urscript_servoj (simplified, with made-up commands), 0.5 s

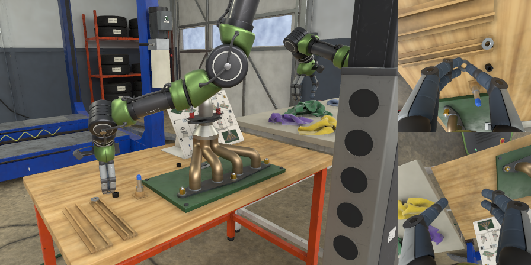R joints 3 -24 132 -42 -109 -96, 290 -298 283, 0 0 -100, 18 98 0, 62, tips 0 -40 145, 12 39 146, -12 39 147. L joints 50 9 65 42 -62 98, 416 524 75, 1 0 -100, 96 -27 0, 6, tips 0 11 146, 12 -12 148, -12 -13 147. Torso joints 791. Base. Camera -403 813 453, 76 -60 -25, -62 -78 -1
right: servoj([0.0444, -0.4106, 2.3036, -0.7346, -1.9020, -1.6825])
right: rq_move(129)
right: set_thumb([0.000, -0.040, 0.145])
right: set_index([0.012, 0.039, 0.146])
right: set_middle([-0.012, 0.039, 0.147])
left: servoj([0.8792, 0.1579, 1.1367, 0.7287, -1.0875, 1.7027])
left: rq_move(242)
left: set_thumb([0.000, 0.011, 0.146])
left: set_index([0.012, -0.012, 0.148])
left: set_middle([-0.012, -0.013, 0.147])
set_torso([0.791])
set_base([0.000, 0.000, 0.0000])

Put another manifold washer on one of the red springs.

right: set_index([0.012, 0.039, 0.147])
left: servoj([0.6346, -0.1075, 1.7756, 0.6122, -1.2888, 2.0810])
left: rq_move(255)
left: set_thumb([0.000, 0.001, 0.142])
left: set_index([0.012, -0.002, 0.144])
left: set_middle([-0.012, -0.006, 0.145])
